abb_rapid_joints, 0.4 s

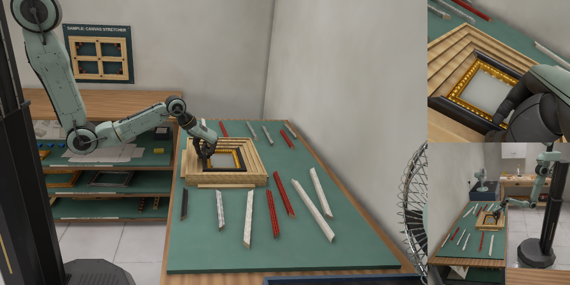R joints -16 4 108 -2 -76 20, 578 164 60, -3 17 -99, 100 -2 -4, 4, tips 20 40 149, 22 71 150, 8 54 76, -14 52 68. Torso joints 721. Base. Camera 539 -973 614, 6 91 -40, 100 -5 4
MoveAbsJ [-15.9,4.2,108.2,-2.3,-76.4,20.0], vmax, fine, tool0;
g_MoveTo 3.8;
Set_thumb [20.1,39.8,148.6];
Set_index [21.7,71.0,150.0];
Set_middle [8.1,54.4,75.7];
Set_ring [-14.2,52.0,67.6];
Set_torso [721.3];
Set_base [0.0,0.0,0.0];

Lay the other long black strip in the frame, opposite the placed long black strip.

MoveAbsJ [-16.5,1.5,109.7,-3.9,-70.9,20.4], vmax, fine, tool0;
g_MoveTo 0.0;
Set_thumb [23.2,57.4,143.3];
Set_index [24.1,54.7,144.4];
Set_middle [8.1,53.6,76.1];
Set_ring [-14.2,52.1,67.6];
Set_base [0.1,0.0,0.0];
